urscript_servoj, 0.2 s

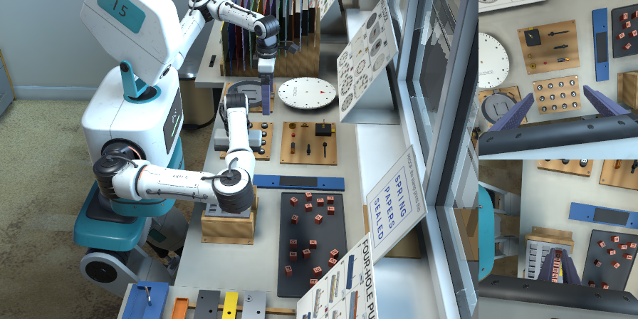R joints 94 15 -82 114 -83 96 9, 323 -6 878, 0 0 -100, 100 1 0, 17. L joints 140 65 -125 115 113 -93 44, 380 320 946, 0 0 -100, 0 -100 0, 128. Torso joints 251. Base. Camera 518 -1253 1958, -12 77 -62, 99 12 -5
servoj([1.6456, 0.2641, -1.4366, 1.9901, -1.4416, 1.6810, 0.1606]) # right
rq_move(221) # right
servoj([2.4519, 1.1307, -2.1802, 2.0017, 1.9670, -1.6223, 0.7709]) # left
rq_move(0) # left
set_torso([0.251])
set_base([0.000, 0.000, 0.0000])

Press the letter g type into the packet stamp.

servoj([1.6273, 0.2684, -1.4528, 1.9973, -1.4650, 1.6654, 0.1586]) # right
rq_move(255) # right
set_base([0.000, 0.000, 0.0001])
